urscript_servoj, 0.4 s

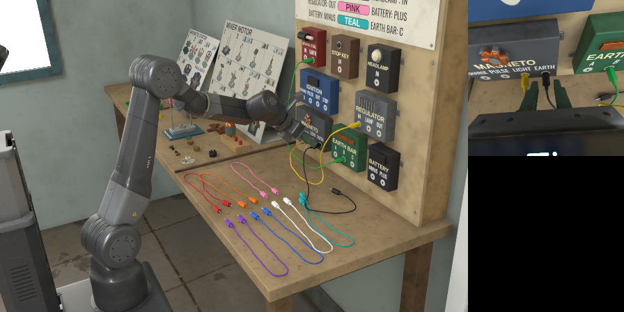R joints -19 34 79 -32 26 43, 738 117 916, 72 0 -69, 0 -100 0, 26. Torso joints 261. Base. Camera -46 -1096 1541, 36 83 -42, 91 -42 -6
servoj([-0.3260, 0.5928, 1.3792, -0.5642, 0.4454, 0.7452])
rq_move(194)
set_torso([0.261])
set_base([0.000, 0.000, 0.0000])

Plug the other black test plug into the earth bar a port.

servoj([-0.3784, 0.4047, 1.4833, -0.4564, 0.5932, 0.6649])
